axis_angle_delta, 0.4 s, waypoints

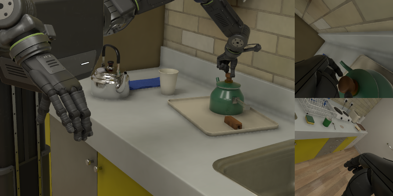R 447 -387 336, 0 0 -100, 100 0 0, 81, tips 13 -10 103, 18 89 104, 3 90 105, -11 90 102, -24 88 86. L 263 739 141, 0 0 -100, 70 -72 0, 22, tips 14 -16 91, 14 -63 91, 6 -37 62, -8 -34 55, -18 -33 50. Base. Camera 947 -929 626, -50 80 -31, 84 54 4

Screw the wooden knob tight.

right position: 0.0 0.1 0.1
left position: -0.2 0.0 -0.1; rotation: 0.00 0.00 1.00 20.3; gripper: 1.5; thumb: 0.0 -0.4 0.0; index: 0.1 0.6 0.0; middle: 0.0 0.0 0.0; ring: 0.0 0.0 -0.1; little: 0.0 0.0 0.0
base: 0.0 0.0 0.0
